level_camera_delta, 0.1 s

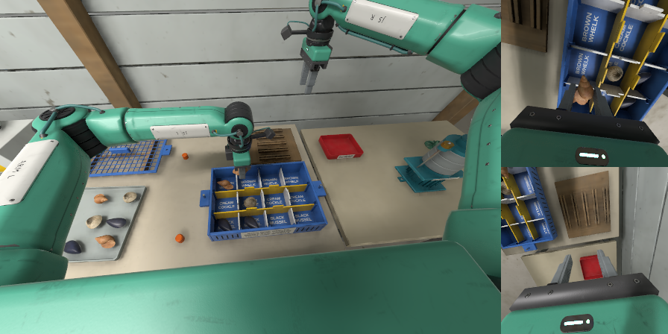R 188 279 569, 0 100 1, -10 -1 100, 50. L -31 467 347, -1 100 0, 14 0 -99, 35. Base. Camera 581, 0 79 61, 100 0 0

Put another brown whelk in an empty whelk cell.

R500500500 L519518505501500499494 B500500500
